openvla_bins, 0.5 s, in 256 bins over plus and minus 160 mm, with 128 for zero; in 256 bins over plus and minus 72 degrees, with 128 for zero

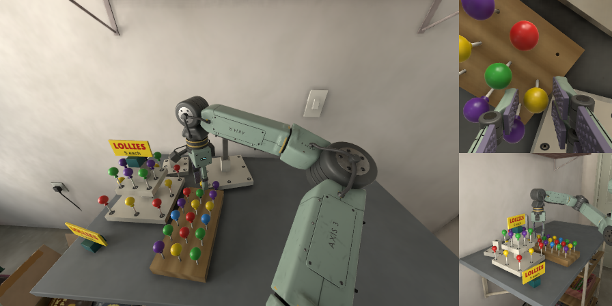R -92 98 534, 1 84 54, -45 -48 75, 34. Base. Camera 471, 0 -84 -54

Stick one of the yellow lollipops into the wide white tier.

128 130 129 128 128 129 41 128 128 128
